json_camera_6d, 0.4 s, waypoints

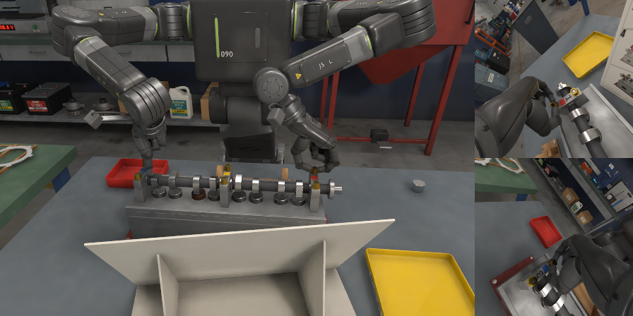R -214 17 817, 3 86 50, -35 -46 81, 3, tips 18 34 106, 18 58 109, 7 45 63, -10 43 56, -22 42 51. L 174 32 770, 3 86 50, -99 -6 16, 3, tips 18 -33 107, 19 -58 108, 7 -45 63, -10 -43 56, -22 -42 51. Base. Camera 582, -2 -86 -50
{"right": {"position": [-0.214, 0.017, 0.817], "rotation": [-0.937, 0.197, -0.289, -0.349, -0.465, 0.814], "gripper": 0.003, "thumb": [0.018, 0.034, 0.106], "index": [0.018, 0.058, 0.109], "middle": [0.007, 0.045, 0.063], "ring": [-0.010, 0.043, 0.056], "little": [-0.022, 0.042, 0.051]}, "left": {"position": [0.174, 0.032, 0.770], "rotation": [-0.164, 0.502, -0.849, -0.986, -0.059, 0.156], "gripper": 0.003, "thumb": [0.018, -0.033, 0.107], "index": [0.019, -0.058, 0.108], "middle": [0.007, -0.045, 0.063], "ring": [-0.010, -0.043, 0.056], "little": [-0.022, -0.042, 0.051]}, "base": [0.000, 0.000, 0.000]}

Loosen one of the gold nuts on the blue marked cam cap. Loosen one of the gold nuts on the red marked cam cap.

{"right": {"position": [-0.213, 0.018, 0.815], "rotation": [-0.941, -0.150, 0.303, 0.337, -0.483, 0.808], "gripper": 0.008, "thumb": [0.018, 0.029, 0.107], "index": [0.017, 0.063, 0.108], "middle": [0.007, 0.044, 0.064], "ring": [-0.010, 0.042, 0.057], "little": [-0.022, 0.042, 0.051]}, "left": {"position": [0.176, 0.034, 0.768], "rotation": [-0.761, 0.347, -0.548, -0.648, -0.372, 0.665], "gripper": 0.009, "thumb": [0.018, -0.028, 0.107], "index": [0.018, -0.063, 0.108], "middle": [0.007, -0.045, 0.062], "ring": [-0.010, -0.043, 0.056], "little": [-0.021, -0.041, 0.052]}, "base": [0.000, 0.000, 0.000]}
